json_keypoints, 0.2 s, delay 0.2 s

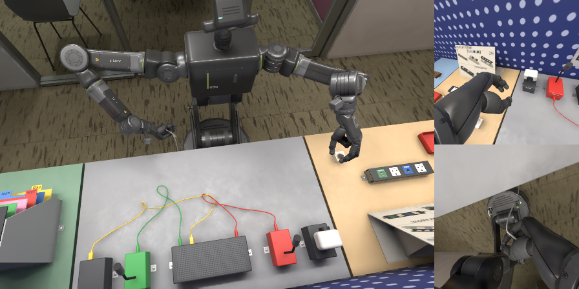R 161 -243 857, -46 86 -20, 20 -12 -97, 0, tips 16 41 124, 20 49 118, 5 36 72, -10 36 101, -19 34 60. L 496 304 1136, 28 -33 -90, -77 -64 0, 23, tips 17 -47 122, 21 -85 126, 3 -85 125, -9 -33 67, -19 -34 60. Base. Camera 768 -137 1851, -44 8 -90, 14 99 2
{"right": {"points": [216.1, -346.3, 880.9, 158.8, -241.4, 866.4, 162.9, -243.8, 847.0], "thumb": [16.0, 40.7, 123.7], "index": [19.6, 48.8, 118.3], "middle": [5.4, 35.9, 72.2], "ring": [-10.0, 35.7, 101.3], "little": [-18.9, 34.2, 60.3]}, "left": {"points": [461.9, 343.9, 1243.8, 479.0, 290.4, 1135.5, 512.1, 318.3, 1135.7], "thumb": [17.1, -46.9, 121.8], "index": [21.2, -84.8, 125.9], "middle": [3.5, -85.4, 125.3], "ring": [-8.9, -33.2, 67.4], "little": [-19.4, -34.5, 60.4]}, "base": [0.0, 0.0, 0.000]}

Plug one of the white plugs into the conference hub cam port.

{"right": {"points": [277.9, -326.0, 947.8, 216.2, -224.2, 929.9, 224.7, -224.1, 911.8], "thumb": [17.6, 52.7, 119.6], "index": [20.1, 37.8, 111.6], "middle": [5.6, 35.0, 72.5], "little": [-19.1, 34.9, 60.4]}, "left": {"points": [461.9, 343.8, 1243.8, 479.1, 290.5, 1135.6, 512.0, 318.2, 1135.7], "thumb": [17.0, -47.0, 121.8], "index": [21.0, -85.3, 126.6], "middle": [3.0, -85.9, 125.5], "ring": [-9.4, -32.7, 67.4], "little": [-19.2, -34.0, 60.7]}, "base": [0.1, 0.0, 0.000]}
